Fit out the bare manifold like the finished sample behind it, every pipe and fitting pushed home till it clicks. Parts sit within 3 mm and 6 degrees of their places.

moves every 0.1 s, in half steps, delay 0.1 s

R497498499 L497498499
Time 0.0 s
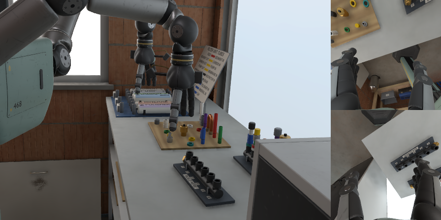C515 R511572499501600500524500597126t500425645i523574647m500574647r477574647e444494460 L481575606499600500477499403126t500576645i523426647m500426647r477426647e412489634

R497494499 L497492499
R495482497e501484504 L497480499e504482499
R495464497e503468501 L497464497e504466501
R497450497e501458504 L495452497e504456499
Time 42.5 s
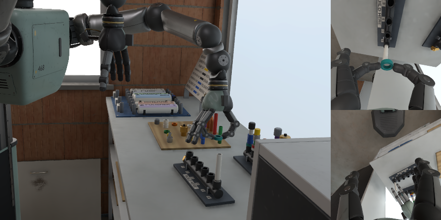C515 R464551513500600500521500598126t500425645i523574647m500574647r477574647e429465447 L542595515503597476596504528024t500523629i523415642m500482631r477416642e492510590

L500508475
L499508490
hold
hold
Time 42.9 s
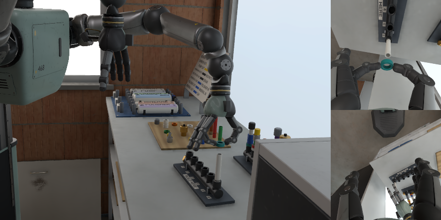C515 R464551513500600500521500598126t500425645i523574647m500574647r477574647e429465447 L542597511503597476596504528024t500523629i523415642m500482631r477416642e492512585

hold
L496498501500502500500
hold
hold
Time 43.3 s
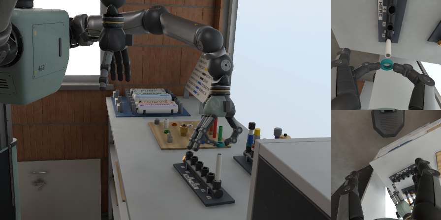C515 R464551513500600500521500598126t500425645i523574647m500574647r477574647e429465447 L542597511503597476596504528024t500523629i523415642m500482631r477416642e492511585

L499498503
hold
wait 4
L497500503
hold
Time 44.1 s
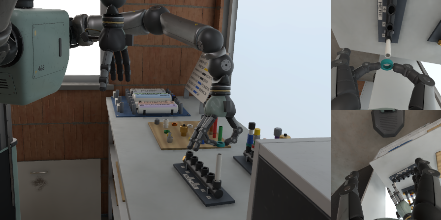C515 R464551513500600500521500598126t500425645i523574647m500574647r477574647e429465447 L542597511503597476596504528024t500523629i523415642m500482631r477416642e492512585

hold
L497498503
hold
hold
hold
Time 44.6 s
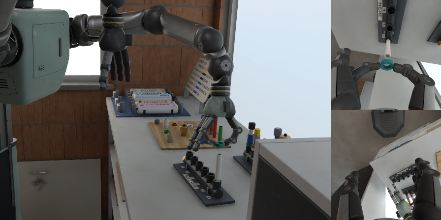C515 R464551513500600500521500598126t500425645i523574647m500574647r477574647e429465447 L542597511503597476596504528024t500523629i523415642m500482631r477416642e492512586

hold
hold
L496500501
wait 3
L498506501499500498500
L498516501499500496500
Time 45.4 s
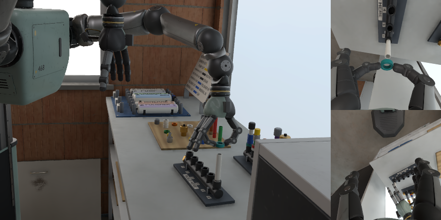C515 R464551513500600500521500598126t500425645i523574647m500574647r477574647e429465447 L542598511504597476596503528024t500523629i523415642m500482631r477416642e492512586

L499522503499500496500
L499520503499498496500
L498518501
L496518501
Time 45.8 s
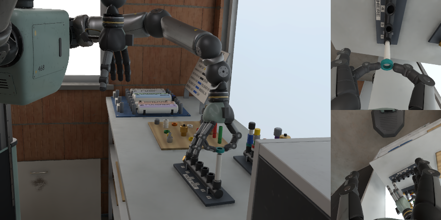C515 R464551513500600500521500598126t500425645i523574647m500574647r477574647e429465447 L542603511506597475596501528024t500523629i523415642m500482631r477416642e492515587

L499514503
L499510503
hold
hold
